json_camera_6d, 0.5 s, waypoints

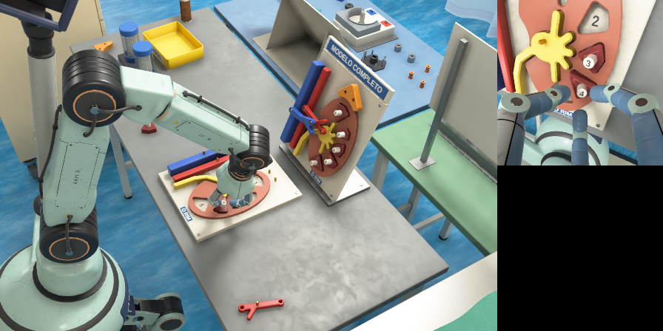R -56 80 1338, -25 46 85, 10 89 -45, 26, tips 0 -21 146, 18 11 146, -18 10 147. Base. Camera 1104, 0 -68 -73
{"arm": {"position": [-0.056, 0.080, 1.338], "rotation": [0.962, 0.028, 0.272, 0.103, 0.886, -0.452], "gripper": 0.026, "thumb": [0.000, -0.021, 0.146], "index": [0.018, 0.011, 0.146], "middle": [-0.018, 0.010, 0.147]}, "base": [0.000, 0.000, 0.000]}

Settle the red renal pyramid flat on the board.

{"arm": {"position": [-0.060, 0.090, 1.354], "rotation": [0.962, 0.030, 0.272, 0.103, 0.882, -0.460], "gripper": 0.026, "thumb": [0.000, -0.021, 0.146], "index": [0.018, 0.011, 0.146], "middle": [-0.019, 0.010, 0.146]}, "base": [0.000, 0.000, 0.000]}
